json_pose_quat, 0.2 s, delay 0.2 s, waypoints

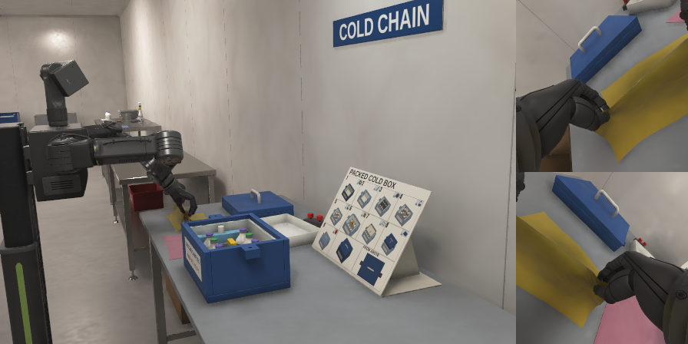R 480 39 62, 0 0 -100, 100 -2 0, 3, tips 14 34 102, 18 49 104, 4 51 105, -10 47 102, -23 48 92. L 485 227 63, 0 0 -100, -100 2 0, 0, tips 13 -36 102, 18 -48 105, 3 -47 104, -11 -45 103, -24 -46 92. Base. Camera 120 -1801 563, 33 92 -18, 94 -35 -4
{"right": {"position": [0.480, 0.039, 0.062], "rotation": [0.001, -0.715, -0.699, -0.001], "gripper": 0.003, "thumb": [0.014, 0.034, 0.102], "index": [0.018, 0.049, 0.104], "middle": [0.004, 0.051, 0.105], "ring": [-0.010, 0.047, 0.102], "little": [-0.023, 0.048, 0.092]}, "left": {"position": [0.485, 0.227, 0.063], "rotation": [0.002, 0.699, -0.715, 0.000], "gripper": 0.000, "thumb": [0.013, -0.036, 0.102], "index": [0.018, -0.048, 0.105], "middle": [0.003, -0.047, 0.104], "ring": [-0.011, -0.045, 0.103], "little": [-0.024, -0.046, 0.092]}, "base": [0.000, 0.000, 0.000]}

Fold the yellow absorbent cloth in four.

{"right": {"position": [0.479, 0.038, 0.094], "rotation": [0.000, -0.713, -0.701, -0.003], "gripper": 0.000, "thumb": [0.014, 0.039, 0.101], "index": [0.017, 0.045, 0.103], "middle": [0.004, 0.050, 0.104], "little": [-0.023, 0.049, 0.092]}, "left": {"position": [0.483, 0.228, 0.094], "thumb": [0.014, -0.041, 0.100], "index": [0.018, -0.044, 0.103], "middle": [0.003, -0.048, 0.104], "little": [-0.023, -0.046, 0.092]}}
